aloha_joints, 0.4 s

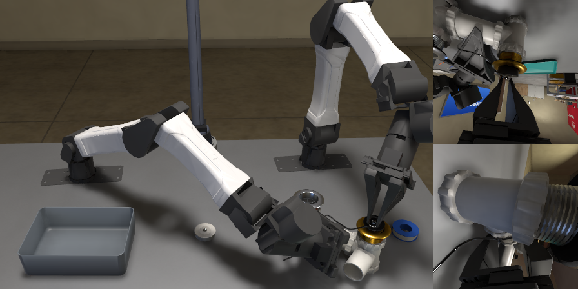R joints 47 65 53 6 41 48, 373 255 35, -18 91 -37, -32 30 90, 39. L joints -11 -1 112 37 56 -41, 427 297 123, 54 -47 -70, 65 76 -1, 14. Camera 1026 -55 677, -84 9 -53, 10 99 0
[-0.189, -0.016, 1.954, 0.646, 0.976, -0.718, 0.18, 0.819, 1.138, 0.933, 0.102, 0.714, 0.833, 0.52]

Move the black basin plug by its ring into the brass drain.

[-0.189, -0.014, 1.960, 0.638, 0.977, -0.719, 0.05, 0.819, 1.138, 0.933, 0.102, 0.714, 0.833, 0.39]
